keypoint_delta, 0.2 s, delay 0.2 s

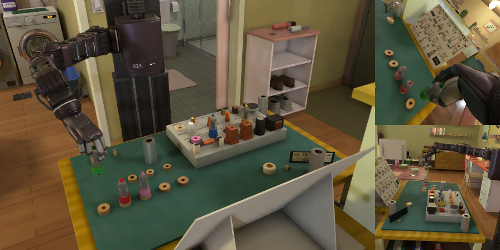R -251 445 656, 0 100 0, 80 0 -60, 20, tips 13 23 104, 20 55 105, 5 56 104, -8 33 50, -18 33 45. Base. Camera 640, -2 49 87, 100 4 0

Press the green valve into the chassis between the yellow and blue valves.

R565476557512500491490500511t501515496i499492498m500494498r500501498l500501498 B500500500
